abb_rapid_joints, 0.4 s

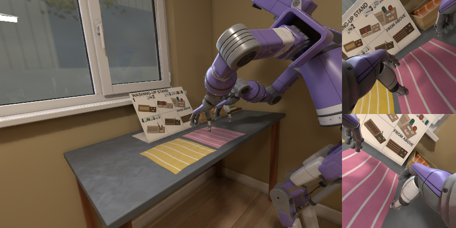R joints 62 -5 -74 99 -4 -104 73, 399 153 63, 2 -1 -100, 100 0 2, 76, tips 15 1 125, 21 92 125, 4 93 125, -13 92 122. L joints 75 89 -85 127 24 -41 71, 400 332 62, 2 0 -100, -100 0 -2, 76, tips 15 -1 124, 21 -92 125, 4 -92 125, -12 -93 122. Torso joints 419. Base. Camera -180 970 329, 78 -59 -21, -61 -79 -8
T_ROB_R: MoveAbsJ [62.4,-5.4,-74.2,99.2,-4.2,-103.9,73.0], vmax, fine, tool0;
T_ROB_R: g_MoveTo 76.0;
T_ROB_R: Set_thumb [15.0,1.5,124.7];
T_ROB_R: Set_index [21.2,92.2,125.4];
T_ROB_R: Set_middle [3.7,92.6,125.0];
T_ROB_R: Set_ring [-12.6,92.4,121.9];
T_ROB_L: MoveAbsJ [75.2,88.6,-84.7,127.1,23.9,-41.0,71.2], vmax, fine, tool0;
T_ROB_L: g_MoveTo 76.0;
T_ROB_L: Set_thumb [14.7,-1.3,124.4];
T_ROB_L: Set_index [21.2,-92.2,125.5];
T_ROB_L: Set_middle [3.9,-92.4,125.3];
T_ROB_L: Set_ring [-12.2,-92.7,122.0];
Set_torso [419.2];
Set_base [0.0,0.0,0.0];

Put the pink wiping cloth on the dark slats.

T_ROB_R: MoveAbsJ [65.9,-6.5,-82.7,93.2,0.2,-99.9,82.7], vmax, fine, tool0;
T_ROB_R: g_MoveTo 75.8;
T_ROB_R: Set_thumb [15.0,1.6,124.7];
T_ROB_R: Set_index [21.1,91.9,125.3];
T_ROB_R: Set_middle [3.8,92.8,125.0];
T_ROB_R: Set_ring [-12.5,92.6,121.9];
T_ROB_L: MoveAbsJ [71.9,88.7,-87.7,122.6,16.9,-35.0,75.8], vmax, fine, tool0;
T_ROB_L: Set_thumb [14.7,-1.4,124.4];
T_ROB_L: Set_index [21.2,-92.8,125.4];
T_ROB_L: Set_middle [4.0,-92.6,125.3];
T_ROB_L: Set_ring [-12.2,-92.9,122.0];
